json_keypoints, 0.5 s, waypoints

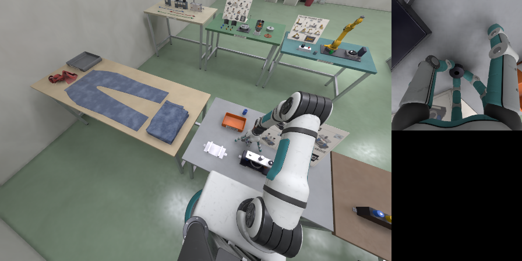R 582 33 868, -1 0 -100, 100 -2 -1, 27, tips 0 -21 145, 90 -29 145, 12 18 145, -13 18 146, -99 -32 140. Base. Camera 5 216 1790, 46 22 -86, 42 -91 0
{"arm": {"points": [583.1, 32.9, 988.5, 558.9, 33.4, 868.6, 605.7, 32.3, 868.3], "thumb": [0.0, -20.9, 145.4], "index": [89.6, -29.4, 145.2], "middle": [12.4, 17.6, 145.2], "ring": [-12.9, 17.7, 146.1], "little": [-99.5, -32.2, 140.4]}, "base": [0.0, 0.0, 0.000]}

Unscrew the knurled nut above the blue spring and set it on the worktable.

{"arm": {"points": [582.7, 32.5, 988.1, 553.4, 33.1, 868.3, 610.5, 31.8, 868.0], "thumb": [0.0, -27.6, 145.8], "index": [93.5, -30.4, 143.3], "middle": [16.3, 22.9, 145.6], "ring": [-16.8, 22.7, 146.4], "little": [-101.5, -32.7, 138.9]}}
